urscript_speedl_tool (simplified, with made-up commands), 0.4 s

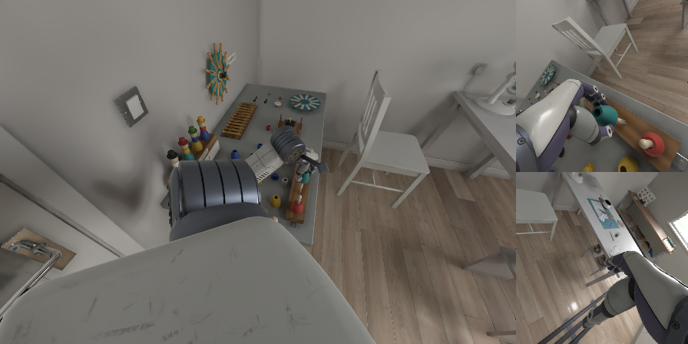R 517 195 174, 0 100 0, 94 0 33, 96, tips 15 -12 123, 21 106 124, 4 106 125, -13 107 122, -28 104 102. L 162 520 448, 0 100 0, -72 0 -70, 34, tips 15 -22 124, 24 -70 125, 6 -71 125, -10 -43 56, -22 -41 51. Base. Head 71 48. Camera 1435, 0 75 67, 100 0 0

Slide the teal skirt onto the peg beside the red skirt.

right: speedl(in_tool([0.000, 0.000, 0.000, 0.00, 0.00, 0.00]), a=5)
right: rq_move(0)
right: set_thumb([0.000, 0.000, 0.000])
right: set_index([0.000, 0.000, 0.000])
right: set_middle([0.000, 0.000, 0.000])
right: set_ring([0.000, 0.000, 0.000])
right: set_little([0.000, 0.000, 0.000])
left: speedl(in_tool([0.000, -0.001, 0.109, 0.00, 0.00, 0.00]), a=5)
left: rq_move(203)
left: set_thumb([0.000, 0.000, 0.000])
left: set_index([0.000, 0.000, 0.000])
left: set_middle([0.000, 0.000, 0.000])
left: set_ring([0.000, 0.000, 0.000])
left: set_little([0.000, 0.000, 0.000])
set_base([0.000, 0.000, 0.000])
set_head([0.00, 0.00])
